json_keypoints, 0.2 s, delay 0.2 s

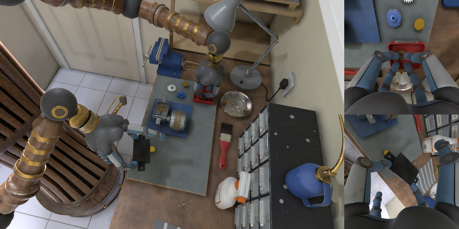R 502 167 201, 53 21 -82, 61 -77 20, 82, tips 0 -51 179, 115 0 177, -1 51 179, -115 0 177. L 557 601 95, 0 0 -100, -92 39 0, 25, tips 0 23 179, 22 0 179, 0 -22 179, -22 -1 179. Camera 722 25 876, -24 43 -87, 83 55 4
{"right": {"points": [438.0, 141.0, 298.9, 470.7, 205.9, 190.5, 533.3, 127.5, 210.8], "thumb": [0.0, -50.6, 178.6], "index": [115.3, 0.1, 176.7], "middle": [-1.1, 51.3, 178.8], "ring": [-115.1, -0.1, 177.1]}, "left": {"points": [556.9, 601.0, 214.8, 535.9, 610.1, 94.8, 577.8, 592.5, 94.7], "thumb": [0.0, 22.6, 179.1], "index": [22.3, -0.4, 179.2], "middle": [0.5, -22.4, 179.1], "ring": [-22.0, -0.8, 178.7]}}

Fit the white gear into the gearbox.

{"right": {"points": [437.8, 140.9, 298.9, 474.9, 200.3, 192.0, 528.6, 133.0, 209.4], "thumb": [0.0, -37.3, 174.8], "index": [115.4, 0.1, 176.6], "middle": [-1.0, 32.3, 173.6], "ring": [-115.0, -0.1, 177.1]}, "left": {"points": [497.4, 583.7, 257.1, 475.9, 592.8, 137.2, 518.5, 574.9, 137.1], "thumb": [0.0, 22.2, 179.1], "index": [22.7, -0.7, 179.3], "middle": [0.5, -23.0, 179.2], "ring": [-22.6, 0.1, 178.7]}}
